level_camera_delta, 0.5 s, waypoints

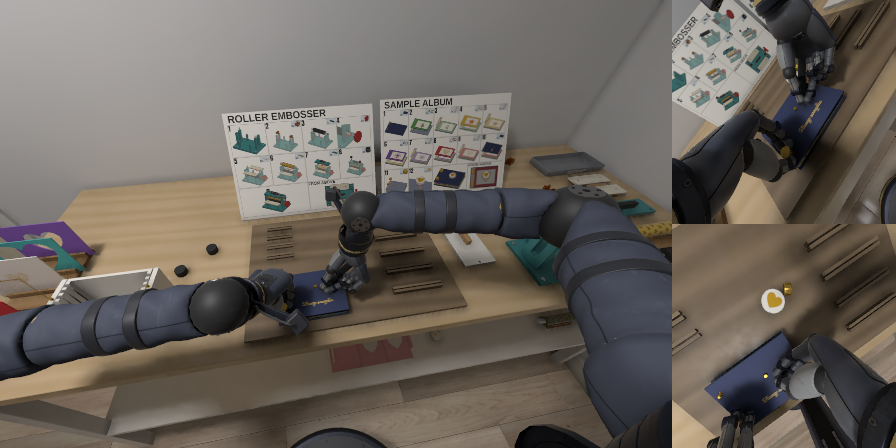R -21 527 319, -63 70 -33, 62 72 32, 0, tips 16 40 124, 24 50 125, 5 46 123, -9 41 61, -21 40 55. L -112 525 267, -1 100 0, -29 0 -96, 13, tips 16 -32 124, 24 -58 125, 6 -62 126, -10 -41 60, -21 -40 54. Base. Head -10 46. Camera 574, 0 72 70, 100 0 0

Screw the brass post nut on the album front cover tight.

R500502499500500500500t500504500i499498500m500504502r500500500l500500500 L498500498498603500487t499493498i499503499m500506498r500499497l500499498
